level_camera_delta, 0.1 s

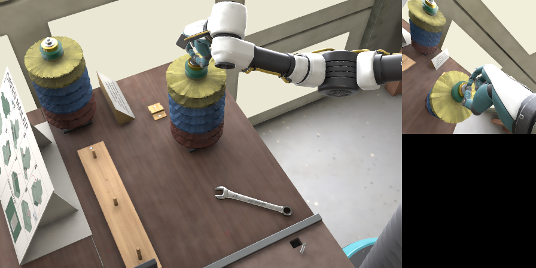R -11 918 904, -1 100 -1, -51 0 86, 4, tips 19 32 106, 20 60 109, 6 44 67, -10 40 59, -21 40 54. Base. Camera 1242, 0 81 59, 100 0 0

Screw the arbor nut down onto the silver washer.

R501501499501547499496t499510496i500488493m500500498r500501498l500501498 B500500500
